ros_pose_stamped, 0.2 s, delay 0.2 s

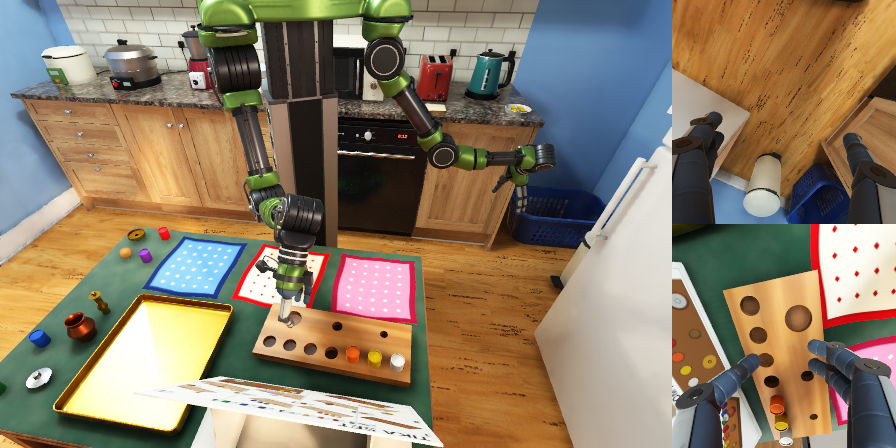R 601 -204 908, 0 0 -100, -81 59 0, 51, tips 0 -35 145, 12 34 147, -12 34 147. L 253 740 772, 0 0 -100, -100 0 0, 126, tips 0 75 145, 12 -74 147, -12 -74 147. Base. Camera 1066 -264 1534, -74 25 -63, 32 95 0
right_pose: {position: {x: 0.6012, y: -0.2045, z: 0.9082}, orientation: {x: -0.455, y: 0.891, z: -0.001, w: 0.002}}
right_gripper: {position: 0.0513}
right_thumb: {thumb_x: 0.0000, thumb_y: -0.0346, thumb_z: 0.1453}
right_index: {index_x: 0.0115, index_y: 0.0338, index_z: 0.1465}
right_middle: {middle_x: -0.0115, middle_y: 0.0338, middle_z: 0.1466}
left_pose: {position: {x: 0.2533, y: 0.7399, z: 0.7723}, orientation: {x: 0.707, y: -0.707, z: 0.000, w: 0.002}}
left_gripper: {position: 0.1261}
left_thumb: {thumb_x: 0.0000, thumb_y: 0.0752, thumb_z: 0.1454}
left_index: {index_x: 0.0115, index_y: -0.0741, index_z: 0.1465}
left_middle: {middle_x: -0.0115, middle_y: -0.0741, middle_z: 0.1465}
base: {forward: 0.0000, left: 0.0000, turn_left: 0.000}

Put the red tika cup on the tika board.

right_pose: {position: {x: 0.5312, y: -0.2744, z: 0.9096}, orientation: {x: -0.388, y: 0.922, z: -0.001, w: 0.000}}
right_gripper: {position: 0.0519}
right_thumb: {thumb_x: 0.0000, thumb_y: -0.0349, thumb_z: 0.1454}
right_index: {index_x: 0.0115, index_y: 0.0344, index_z: 0.1465}
right_middle: {middle_x: -0.0115, middle_y: 0.0342, middle_z: 0.1467}
left_pose: {position: {x: 0.2534, y: 0.7401, z: 0.7722}, orientation: {x: 0.707, y: -0.707, z: 0.000, w: 0.001}}
